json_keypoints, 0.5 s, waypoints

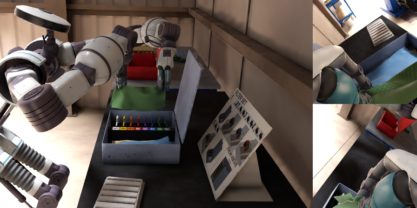R 501 -183 1094, 0 0 -100, 0 100 0, 0, tips 22 54 150, 31 71 154, 6 67 152. L 685 -186 1091, -1 1 -100, 2 100 1, 0, tips 23 -52 151, 32 -69 154, 6 -64 152. Base. Camera 593 -1654 1535, 4 94 -34, 100 -3 3
{"right": {"points": [500.7, -182.8, 1213.7, 500.5, -193.2, 1093.7, 500.5, -173.2, 1093.7], "thumb": [21.9, 54.0, 150.3], "index": [30.6, 70.8, 153.7], "middle": [5.8, 67.4, 151.9]}, "left": {"points": [685.4, -186.4, 1210.6, 684.7, -175.6, 1090.7, 684.4, -195.5, 1090.6], "thumb": [23.0, -52.1, 151.2], "index": [32.4, -68.9, 154.5], "middle": [6.0, -64.1, 152.3]}, "base": [0.0, 0.0, 0.000]}

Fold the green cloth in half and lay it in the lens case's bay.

{"right": {"points": [501.5, -253.5, 1211.5, 501.7, -264.2, 1091.5, 501.6, -244.2, 1091.4], "thumb": [24.8, 76.2, 140.3], "index": [29.3, 52.9, 146.4], "middle": [6.2, 62.0, 149.2]}, "left": {"points": [685.3, -255.6, 1208.6, 685.3, -246.9, 1088.5, 684.9, -266.9, 1088.7], "thumb": [25.5, -77.2, 139.9], "index": [28.9, -48.6, 145.1], "middle": [6.1, -59.0, 149.6]}, "base": [0.3, -0.2, 0.000]}
